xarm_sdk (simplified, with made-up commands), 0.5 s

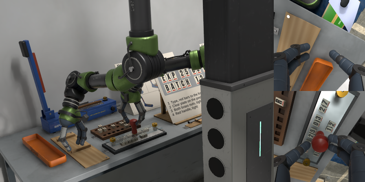R 404 72 89, 0 0 -100, -87 -49 0, 36, tips 0 -27 145, 12 26 146, -12 26 146. L 371 363 88, -1 -1 -100, -35 94 0, 40, tips 0 29 146, 12 -27 146, -12 -28 147. Base. Camera -720 778 605, 80 -53 -28, -57 -82 -9
right.set_servo_cartesian([403.5, 71.6, 89.3, -180.0, 0.1, -60.5])
right.set_gripper_position(242)
right.move_thumb(0.0, -27.3, 144.9)
right.move_index(11.5, 25.8, 146.4)
right.move_middle(-11.5, 25.6, 146.3)
left.set_servo_cartesian([371.4, 363.5, 88.3, -179.8, -0.7, -159.5])
left.set_gripper_position(269)
left.move_thumb(0.0, 29.5, 145.7)
left.move_index(11.5, -27.3, 146.2)
left.move_middle(-11.5, -27.8, 146.9)
base.move(0.0, 0.0, 0.0)

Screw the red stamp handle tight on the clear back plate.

right.set_servo_cartesian([402.8, 70.9, 88.9, -180.4, 0.1, -100.3])
right.set_gripper_position(116)
right.move_thumb(0.0, -20.3, 144.1)
right.move_index(11.5, 19.4, 145.6)
right.move_middle(-11.5, 19.4, 145.6)
left.set_servo_cartesian([371.4, 363.6, 88.3, -179.8, -0.7, -159.5])
left.set_gripper_position(268)
left.move_thumb(0.0, 29.4, 145.8)
left.move_index(11.5, -27.1, 146.1)
left.move_middle(-11.5, -27.9, 146.4)
base.move(0.1, 0.0, 0.0)
